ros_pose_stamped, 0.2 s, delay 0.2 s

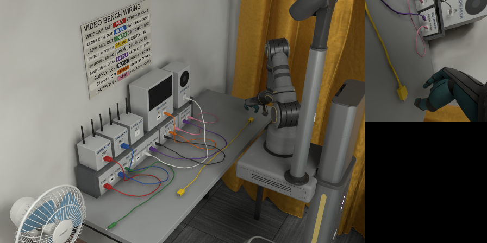R 350 -352 67, 12 -50 -86, 99 10 8, 17, tips 13 18 105, 13 60 105, 6 37 62. Base. Camera -394 1463 1174, 46 -72 -52, -84 -54 0
pose: {position: {x: 0.3495, y: -0.3519, z: 0.0675}, orientation: {x: 0.655, y: 0.707, z: -0.149, w: 0.222}}
gripper: {position: 0.0172}
thumb: {thumb_x: 0.0129, thumb_y: 0.0184, thumb_z: 0.1045}
index: {index_x: 0.0127, index_y: 0.0598, index_z: 0.1054}
middle: {middle_x: 0.0057, middle_y: 0.0366, middle_z: 0.0620}
base: {forward: 0.0000, left: 0.0000, turn_left: 0.000}

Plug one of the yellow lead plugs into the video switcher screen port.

pose: {position: {x: 0.3490, y: -0.3528, z: 0.0618}, orientation: {x: 0.655, y: 0.706, z: -0.151, w: 0.222}}
gripper: {position: 0.0169}
thumb: {thumb_x: 0.0127, thumb_y: 0.0183, thumb_z: 0.1046}
index: {index_x: 0.0127, index_y: 0.0598, index_z: 0.1053}
middle: {middle_x: 0.0056, middle_y: 0.0366, middle_z: 0.0619}
base: {forward: 0.0000, left: -0.0001, turn_left: 0.000}
